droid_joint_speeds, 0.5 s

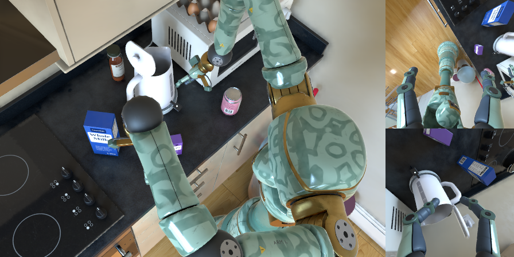R joints -23 137 -44 137 -38 -29 126, 252 -360 293, 55 -3 -84, 72 53 45, 27, tips 0 -19 96, 0 19 96. L joints 121 14 -92 84 -61 98 -18, 357 -19 535, 0 0 -100, 0 -100 0, 83, tips 0 50 96, 0 -49 97. Torso joints 668. Camera 333 300 1270, -9 -46 -88, -100 8 6

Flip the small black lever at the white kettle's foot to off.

[-0.36, -0.84, 0.20, -0.20, 0.26, -0.64, -0.25, 0.67, 0.000, 0.000, 0.000, 0.000, 0.000, 0.000, 0.00, 0.00, 0.00, 0.00, 0.00, 0.00, 0.00, 0.00, 0.000, 0.000, 0.000, 0.000, 0.000, 0.000, 0.000]
